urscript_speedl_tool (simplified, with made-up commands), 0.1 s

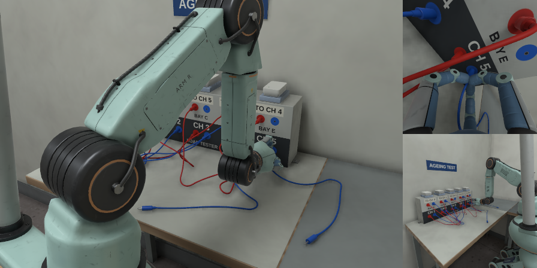R 194 493 885, 48 30 82, 83 -46 -31, 1, tips 0 -10 132, 4 3 130, -9 6 133. Base. Camera 546, -1 43 90, 100 3 0

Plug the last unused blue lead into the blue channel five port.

speedl(in_tool([-0.011, -0.008, -0.048, 0.00, 0.00, 0.00]), a=5)
rq_move(240)
set_thumb([0.000, 0.000, 0.000])
set_index([0.000, 0.000, 0.000])
set_middle([0.000, 0.000, 0.000])
set_base([0.005, 0.001, 0.00])
